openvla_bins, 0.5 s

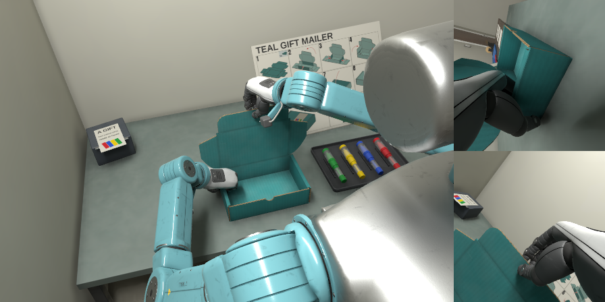R 66 -99 970, -13 48 87, -50 -79 36, 0, tips 16 39 123, 21 54 125, 4 50 124. L -13 103 1082, -4 31 95, -97 21 -11, 4, tips 13 -36 123, 21 -55 123, 5 -55 126. Base. Camera 1666, -7 -74 -67

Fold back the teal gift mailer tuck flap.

129 134 128 149 118 136 0 128 128 128 128 128 128 128 128 128 128 128 128 128 128 128 0 128 128 128 128 128 128 128 128 128 128 128 128
